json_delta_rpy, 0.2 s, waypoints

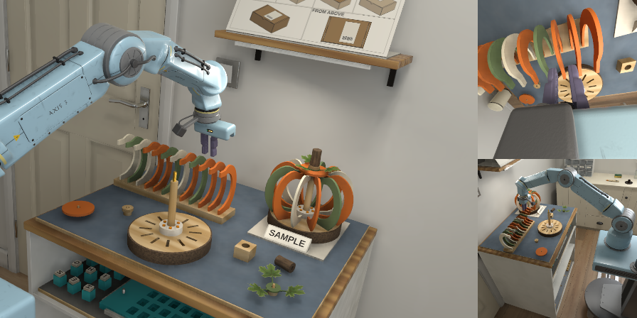R 759 -71 198, 17 -1 -99, -5 -100 0, 16. Base. Camera -264 -664 610, 85 41 -34, 47 -87 12

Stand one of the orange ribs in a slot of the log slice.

{"arm": {"position": {"x": 3.1, "y": 1.3, "z": -4.8}, "rotation": {"roll": 0.1, "pitch": 0.1, "yaw": 3.0}}, "base": {"forward": 0.0, "left": 0.2, "turn_left": 0.0}}
